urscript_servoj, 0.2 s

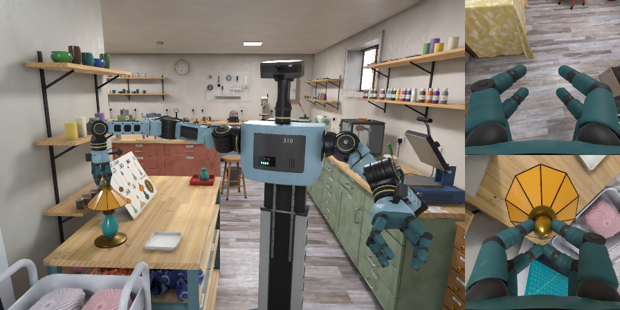R joints 63 103 -62 70 95 -94 -88, 289 -688 1068, 0 1 -100, 55 84 1, 19, tips 19 -17 131, 19 18 131, -19 6 126, -19 -6 127. L joints 27 47 -11 115 27 -79 124, 597 349 1110, 80 14 -58, 17 -98 0, 41, tips 18 29 131, 19 -29 131, -19 -29 131, -19 29 131. Torso joints 751. Base. Camera 1234 208 1441, -92 -32 -21, -33 94 1
servoj([1.1080, 1.7959, -1.0861, 1.2246, 1.6606, -1.6376, -1.5376]) # right
rq_move(213) # right
set_thumb([0.019, -0.017, 0.131]) # right
set_index([0.019, 0.018, 0.131]) # right
set_middle([-0.019, 0.006, 0.126]) # right
set_ring([-0.019, -0.006, 0.127]) # right
servoj([0.4757, 0.8177, -0.1938, 2.0138, 0.4756, -1.3776, 2.1635]) # left
rq_move(161) # left
set_thumb([0.018, 0.029, 0.131]) # left
set_index([0.019, -0.029, 0.131]) # left
set_middle([-0.019, -0.029, 0.131]) # left
set_ring([-0.019, 0.029, 0.131]) # left
set_torso([0.751])
set_base([0.000, 0.000, 0.0000])

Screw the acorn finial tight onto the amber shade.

servoj([1.1480, 1.8016, -1.1210, 1.2000, 1.6447, -1.6388, -0.8822]) # right
rq_move(247) # right
set_thumb([0.019, -0.005, 0.127]) # right
set_index([0.019, 0.000, 0.124]) # right
set_middle([-0.019, 0.002, 0.124]) # right
set_ring([-0.019, -0.002, 0.125]) # right
servoj([0.4761, 0.8165, -0.1958, 2.0140, 0.4734, -1.3777, 2.1645]) # left
set_base([0.000, 0.000, -0.0006])
